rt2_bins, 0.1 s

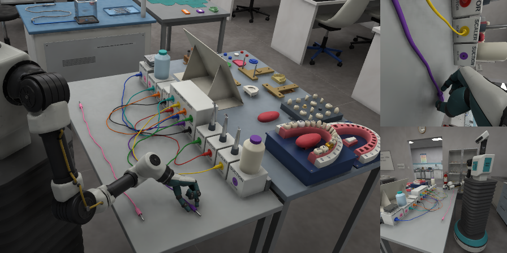R 329 -489 12, -24 -66 -71, 94 -34 1, 13, tips 14 27 125, 15 66 126, 7 43 74, -10 41 66, -21 39 59. Base. Camera -540 -921 1022, 72 40 -57, 53 -84 9

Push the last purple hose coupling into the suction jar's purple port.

0 128 128 128 128 128 128 247 128 128 128 128 127 128 128 128 128 128 128 128 128 128 128 128 128 128
